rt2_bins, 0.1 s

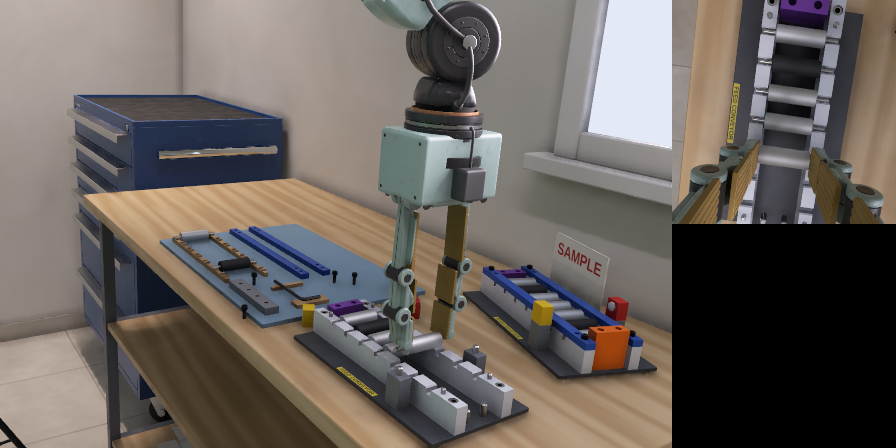R 956 -385 90, 0 0 -100, 100 -1 0, 55. Base. Camera 421 -951 429, 55 79 -27, 83 -56 6

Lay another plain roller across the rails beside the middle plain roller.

0 128 128 125 128 128 128 191 128 128 128
